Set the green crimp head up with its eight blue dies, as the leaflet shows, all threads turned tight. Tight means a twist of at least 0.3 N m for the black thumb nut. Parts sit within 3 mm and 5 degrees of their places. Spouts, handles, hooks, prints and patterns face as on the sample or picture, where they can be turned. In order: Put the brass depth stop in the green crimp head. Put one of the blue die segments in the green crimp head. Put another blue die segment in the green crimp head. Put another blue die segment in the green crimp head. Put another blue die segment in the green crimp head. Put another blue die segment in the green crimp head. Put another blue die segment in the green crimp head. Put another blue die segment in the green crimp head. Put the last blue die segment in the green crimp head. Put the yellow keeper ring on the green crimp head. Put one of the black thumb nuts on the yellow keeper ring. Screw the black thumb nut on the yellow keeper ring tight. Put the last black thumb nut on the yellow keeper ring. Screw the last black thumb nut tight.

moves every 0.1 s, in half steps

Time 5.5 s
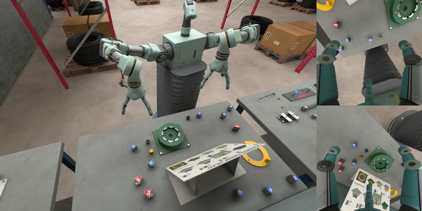C547 R475639376500600500589500545142t500418647i571541647m429541647e437586436 L580626412500600500410500456142t500582647i571459647m429459647e631578461

R501496504 L501498504
B499500497
B498500489
B496499477
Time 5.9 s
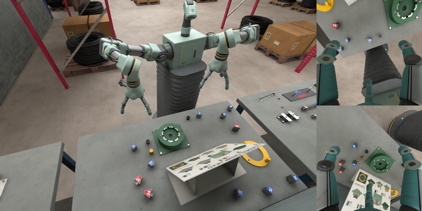C547 R474639377500600500590500544142t500418647i571541647m429541647e436586437 L579626412500600500410500456142t500582647i571459647m429459647e630578460

B494498464
B491498453
B489498443
B488498435
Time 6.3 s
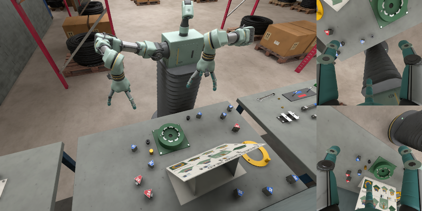C547 R451639393500600500595500530142t500418647i571541647m429541647e425586454 L560626412500600500405500470142t500582647i571459647m429459647e620578453

B487498428
B485498422
B484498417
B484497415
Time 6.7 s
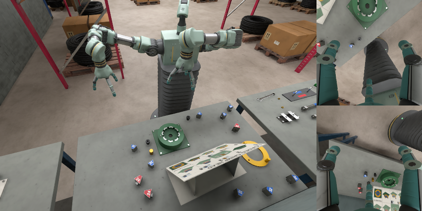C547 R426639418500600500599500512142t500418647i571541647m429541647e410586487 L537626416500600500401500489142t500582647i571459647m429459647e601578444

B485498415
B485497417
B485498420
B486497425
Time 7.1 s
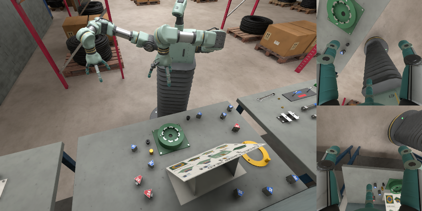C547 R400639459500600500599500486142t500418647i571541647m429541647e403586525 L506626428500600500401500514142t500582647i571459647m429459647e578578439

B487498431
B489498439
B490499449
B493499460
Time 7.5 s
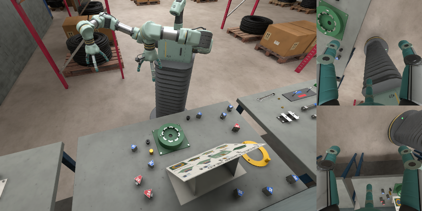C547 R389639488500600500595500470142t500418647i571541647m429541647e403586554 L489626440500600500405500530142t500582647i571459647m429459647e561578439

B495499472
B497499484
B499501492
B501504490
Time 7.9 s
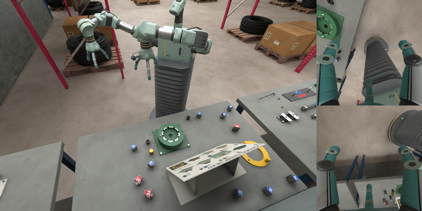C547 R387639495500600500594500466142t500418647i571541647m429541647e404586564 L485626444500600500406500535142t500582647i571459647m429459647e555578440

B502510480
B503516467
B504522456
B505526445
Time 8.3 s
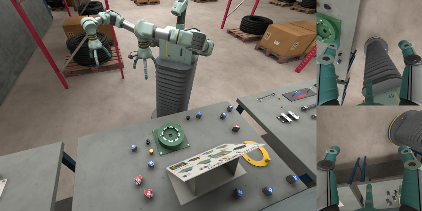C547 R389639505500600500591500458142t500418647i571541647m429541647e411586572 L482626445500600500409500542142t500582647i571459647m429459647e552578436

B506530436
B508534428
B509537422
B509538418
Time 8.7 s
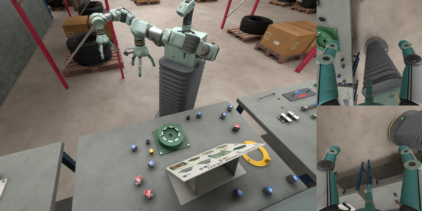C547 R397639531500600500579500439142t500418647i571541647m429541647e431586589 L475626452500600500421500561142t500582647i571459647m429459647e543578429

B509539416
B509540415
B509539416
B509538419
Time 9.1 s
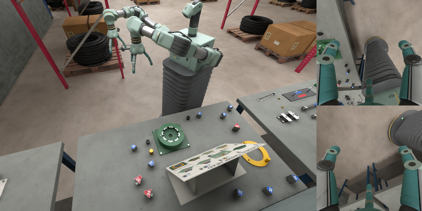C547 R412639556500600500563500422142t500418647i571541647m429541647e459586605 L470626461500600500437500578142t500582647i571459647m429459647e529578423

R502498500 B509535425
B507532431
B506528440
B505524449
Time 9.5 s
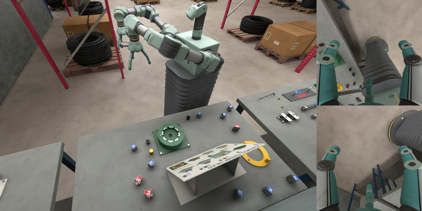C547 R426639571500600500549500413142t500418647i571541647m429541647e484586612 L467626468500600500451500587142t500582647i571459647m429459647e517578420

B504519460
B502514471
B501508484
hold
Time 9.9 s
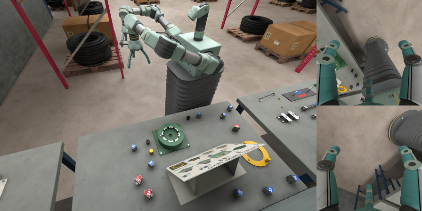C547 R435639578500600500541500409142t500418647i571541647m429541647e496586614 L466626472500600500459500591142t500582647i571459647m429459647e512578420

hold
hold
hold
hold
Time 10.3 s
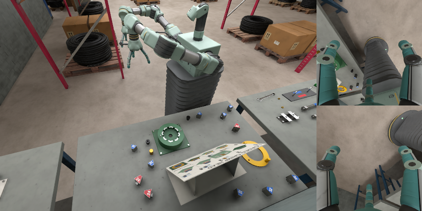C547 R434639579500600500541500409142t500418647i571541647m429541647e495586614 L466626472500600500459500591142t500582647i571459647m429459647e512578420

hold
B499501501
B497502503
R504498501 B495503505
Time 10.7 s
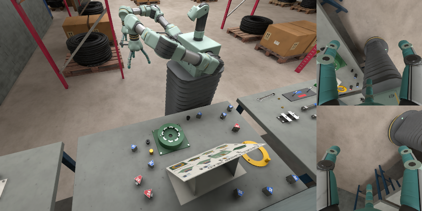C547 R435639577500600500542500409142t500418647i571541647m429541647e496586614 L466626471500600500459500591142t500582647i571459647m429459647e513578419

hold
hold
hold
hold
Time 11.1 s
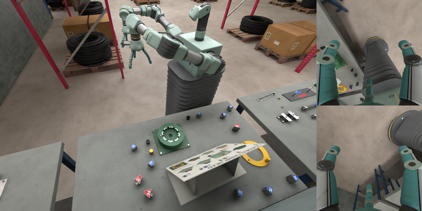C547 R436639577500600500542500409142t500418647i571541647m429541647e496586613 L468626471500600500458500591142t500582647i571459647m429459647e514578419

Lt500496500i497502500m503502500
Lt500489503i487507504m513507504
Lt500480506i479512506m521512506
Lt500479505i479512505m521512505
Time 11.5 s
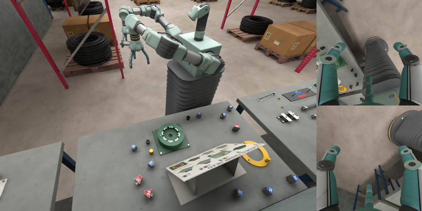C547 R435639577500600500542500409142t500418647i571541647m429541647e496586613 L468626471500600500458500591118t500568651i557467651m443467651e514578418

Lt500484502i484509502m516509502
Lt500491500i490506500m510506500
L502498498t500493499i492505499m508505499
Lt500491498i493504498m507504498
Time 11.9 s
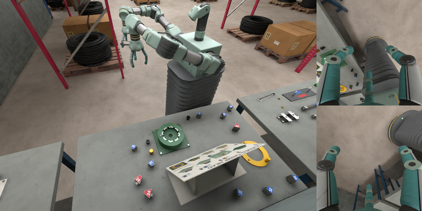C547 R435639577500600500542500409142t500418647i571541647m429541647e496586613 L468626471500600500458500591086t500554651i543475651m457475651e514578419

R504496499 Lt500489498i493504498m507504498
Lt500487496i494504497m506504497
Lt500490496i494504497m506504497
Lt500493497i495503497m505503497
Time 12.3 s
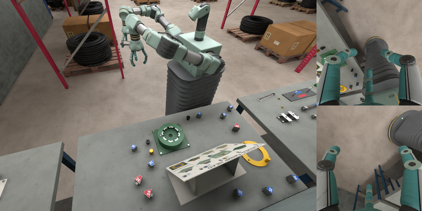C547 R435639577500600500542500409142t500418647i571541647m429541647e496586613 L468626471500600500458500591066t500540648i536479648m464480648e514578418

hold
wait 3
L508496499
hold
L509496498
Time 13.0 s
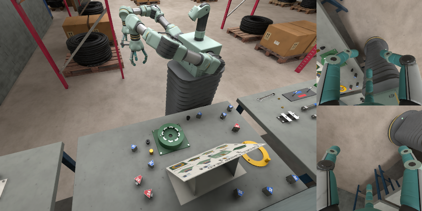C547 R435639577500600500542500409142t500418647i571541647m429541647e496586613 L468626471500600500458500591060t500538646i533481647m467481647e515578418

hold
hold
hold
L507504483500502500500t500498500i498501500m502501500
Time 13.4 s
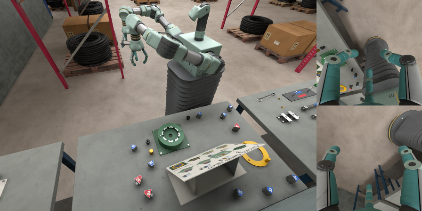C547 R435639577500600500542500409142t500418647i571541647m429541647e496586613 L468626470500600500458500591060t500538646i533481647m467481647e515578418

L511512463500504500500t500495500i496502500m504502500
L515530428500508500500
L522544392500512500500t500495500i496502500m504502500
L527558363500516500500t500495500i496502500m504502500
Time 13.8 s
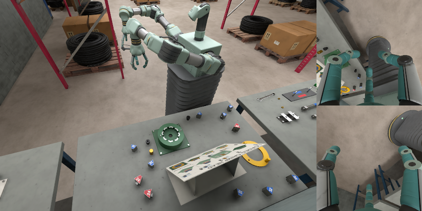C547 R435639577500600500542500409142t500418647i571541647m429541647e496586613 L470630460500600500462500593050t500532646i529483647m471483647e517580410

L530566345500518500500t500499500i499501500m501501500
L534572335500518500500t500491497i488507496m512507496
L534576335500518500500t500499500i498501500m502501500
L534582335500520500500t500493498i491505497m509505497
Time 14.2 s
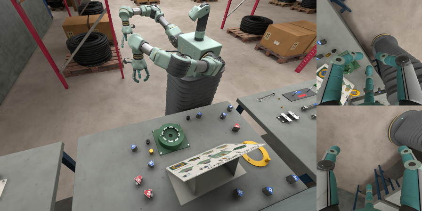C547 R435639577500600500542500409142t500418647i571541647m429541647e496586613 L474640439500600500470500595035t500526645i522488645m478488645e526586391

L534584337500520500500t500503502i503498502m497498502
L534588337500520500500
L534590337500520500500
L534592339500520500500
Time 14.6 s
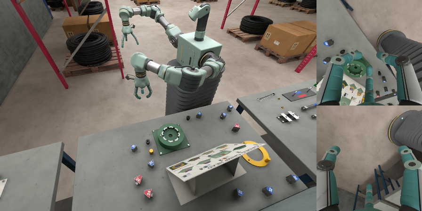C547 R435639577500600500542500409142t500418647i571541647m429541647e496586613 L479654412500600500481500598041t500529647i524486647m476486647e537594376

L532592339500520500500
L532592339500518500500
L531594341500518500500
L533596343498518500500
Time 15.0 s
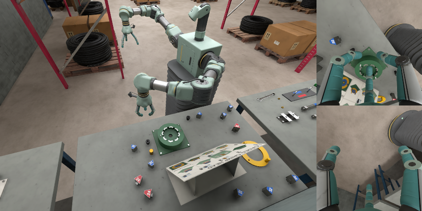C547 R435639577500600500542500409142t500418647i571541647m429541647e496586613 L483669388500600501491499600041t500529647i525486647m475486647e549603366

L532600345498520500500
L532602345498520500500
L532604347500520500500
L531600353500518502500
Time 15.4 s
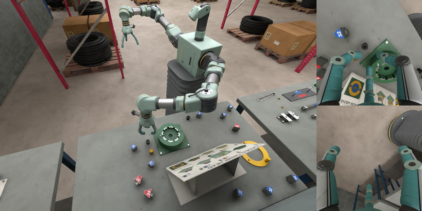C547 R435639577500600500542500409142t500418647i571541647m429541647e496586613 L486682368501600500500500600041t500529647i525486647m475486647e556611362

L529594363500518502500
L525576389498514502500
L519556418498510502500
L511532451
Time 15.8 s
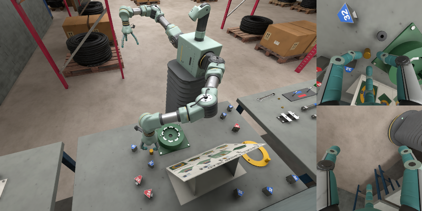C547 R435639576500600500542500409142t500418647i571541647m429541647e496586613 L490696349500600500508500600041t500529647i525486647m475486647e558618360

L506516477500504500500
hold
L502500498
hold
hold
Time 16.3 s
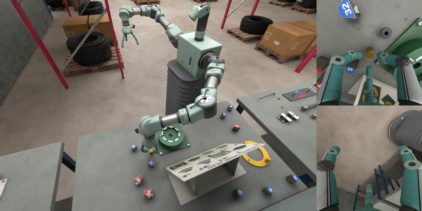C547 R435639577500600500542500409142t500418647i571541647m429541647e496586613 L490697347500600500510499600041t500529647i525486647m475486647e557620360

L504504501
L504512501
L506524503
L506536503
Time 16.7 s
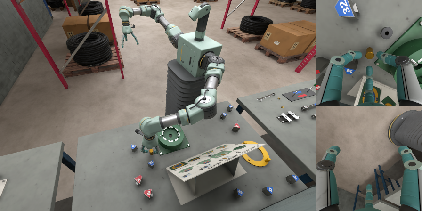C547 R435639577500600500542500409142t500418647i571541647m429541647e496586613 L491700347500600501510499600041t500529647i525486647m475486647e557621360

L506540503
L504540501
L504532501
L502522500
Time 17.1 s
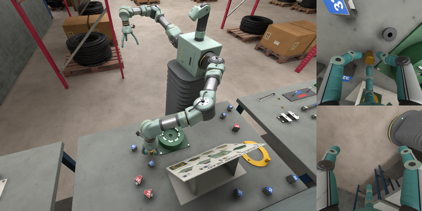C547 R435639577500600500542500409142t500418647i571541647m429541647e496586613 L491706347500600501510499600041t500529647i525486647m475486647e557624361

hold
hold
hold
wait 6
Lt500494500i495503500m505503500
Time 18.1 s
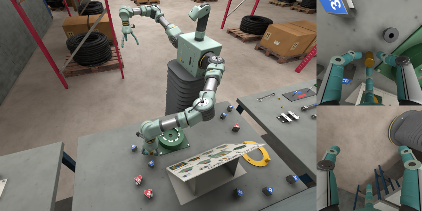C547 R435639577500600500542500409142t500418647i571541647m429541647e496586613 L491707347500600501510499600041t500529647i525486647m475486647e557625361

hold
Lt500494500
Lt500494500i495503500m505503500
Lt500494500i495503500m505503500
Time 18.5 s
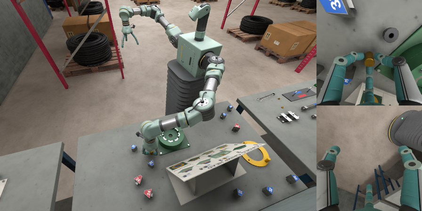C547 R435639577500600500542500409142t500418647i571541647m429541647e496586613 L491707347500600501510499600027t500521647i519489647m481489647e557625361

Lt500494500
Lt500494500i495503500m505503500
Lt500498499i499501499m501501499
Lt500487493i483510490m517510490
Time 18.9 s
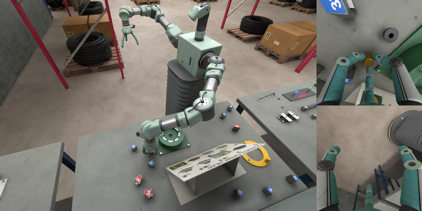C547 R435639577500600500542500409142t500418647i571541647m429541647e496586613 L491707347500600500510499600022t500518647i517490647m484490647e557625361

Lt500475484i469518476m531518476
Lt500467477i461523465m539522465
hold
Lt500469479
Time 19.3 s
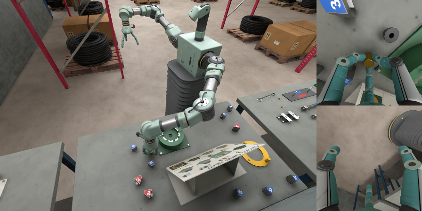C547 R435639577500600500542500409142t500418647i571541647m429541647e496586613 L491707347500600501510499600017t500515646i515491646m485491646e557625361

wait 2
L502488500
L504476503
L509452508500504502500
L518426513500510502500
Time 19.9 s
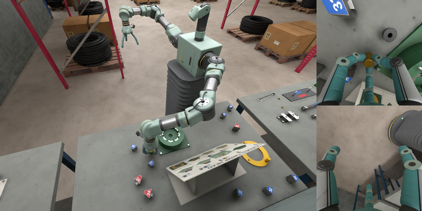C547 R435639577500600500542500409142t500418647i571541647m429541647e496586613 L491705348500600501510499600017t500515645i515491646m485491646e557624361

L536400527500520502500
L554386540500530500500
L576392561502540500500
L595412579502546500500
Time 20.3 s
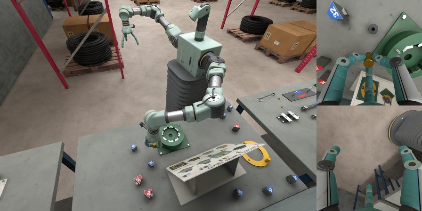C547 R435639577500600500542500409142t500418647i571541647m429541647e496586613 L497690352499600500522500597017t500515645i515491646m485491646e566615358

L615446592502550500500
L622480600502550500500
L615512592502544500500
L595536579502536500500
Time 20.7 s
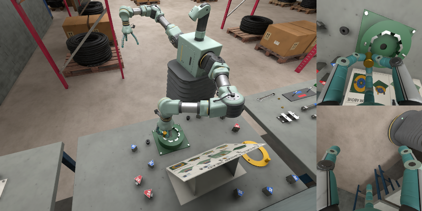C547 R435639577500600500542500409142t500418647i571541647m429541647e496586613 L514684366499600501546500589017t500515645i515491646m485491646e583612355

L567550555502524500500
L543554534502516500500
L521546518
L511534508
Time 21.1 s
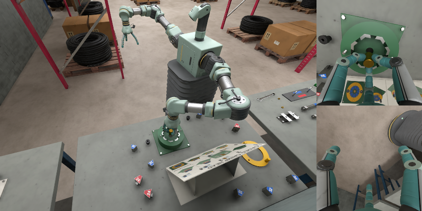C547 R435639577500600500542500409142t500418647i571541647m429541647e496586613 L522692373499600502556499583017t500515645i515491646m485491646e589616354

L506520503
hold
hold
hold
